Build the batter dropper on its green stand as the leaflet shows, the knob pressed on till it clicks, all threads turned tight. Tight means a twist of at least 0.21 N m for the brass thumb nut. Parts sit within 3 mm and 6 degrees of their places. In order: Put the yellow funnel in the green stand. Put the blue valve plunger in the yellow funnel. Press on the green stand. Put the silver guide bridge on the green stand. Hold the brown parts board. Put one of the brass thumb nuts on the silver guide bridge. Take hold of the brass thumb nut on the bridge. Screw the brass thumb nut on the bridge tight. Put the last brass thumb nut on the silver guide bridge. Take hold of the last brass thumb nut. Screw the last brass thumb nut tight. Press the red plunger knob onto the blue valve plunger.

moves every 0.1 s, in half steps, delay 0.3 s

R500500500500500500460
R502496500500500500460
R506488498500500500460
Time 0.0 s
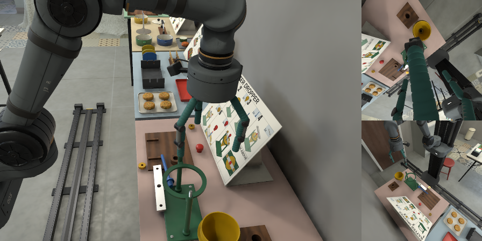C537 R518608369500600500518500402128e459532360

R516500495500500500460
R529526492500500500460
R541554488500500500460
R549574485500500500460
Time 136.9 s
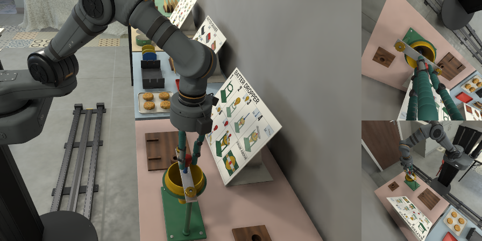C537 R509641387499600499400499500033e459543409

hold
R500498500
R500486500
R500470500
R500448500
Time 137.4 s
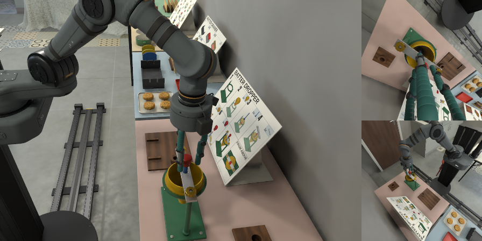C537 R509641386499600499400499500049e459543409

R500430500
R500418500
R500416500
R500426500
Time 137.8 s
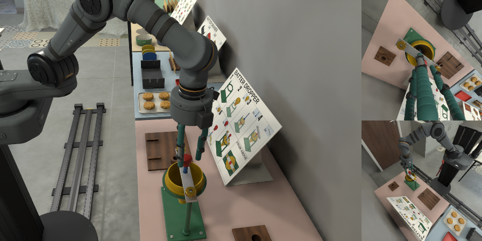C537 R509634387500600499400500500049e458541409

R500442500
R500460500
R500474500
R500488500
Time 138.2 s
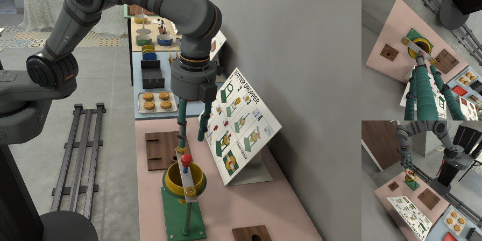C537 R509616386500600499400500500049e454537409

hold
hold
hold
hold
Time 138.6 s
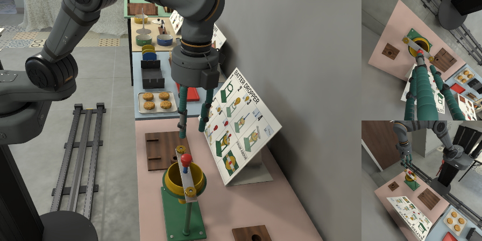C537 R509611386500600499400500500049e454536408

hold
hold
hold
hold
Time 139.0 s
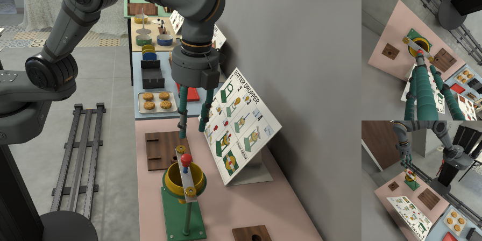C537 R509611386499600499400499500049e454537408

hold
hold
hold
hold
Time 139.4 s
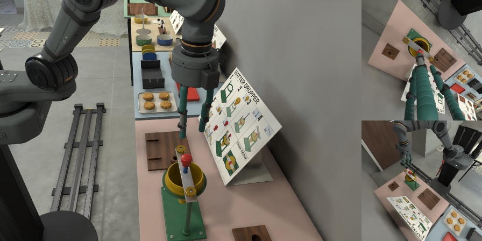C537 R509611386499600499400499500049e454537408

done
